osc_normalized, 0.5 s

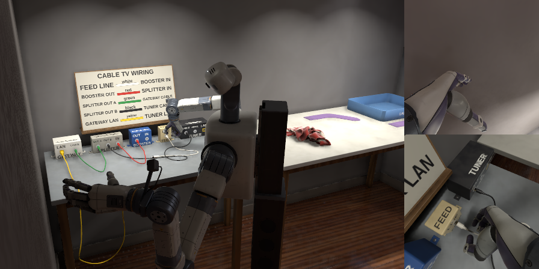R 459 -664 59, 58 -3 -81, -68 -57 -46, 11, tips 18 28 106, 17 66 108, 7 44 74, -10 40 66, -22 39 59. L 370 502 385, 75 -66 1, -66 -75 -9, 96, tips 15 12 123, 21 -106 124, 4 -106 125, -13 -107 122, -28 -104 102. Base. Camera -66 1326 849, 15 -92 -36, -99 -16 0

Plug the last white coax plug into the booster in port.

[0.006, 0.406, -0.014, -0.318, 0.029, 0.748, 0.75, 0.000, 0.000, 0.000, 0.000, 0.000, 0.000, 0.000, 0.000, 0.000, 0.000, 0.000, 0.000, 0.005, -0.001, 0.008, 0.000, 0.000, 0.000, 0.000, 0.000, 0.000, -1.00, 0.000, 0.000, 0.000, 0.000, 0.000, 0.000, 0.000, 0.000, 0.000, 0.000, 0.000, 0.000, 0.000, 0.000, 0.000, 0.000, 0.000, 0.000]
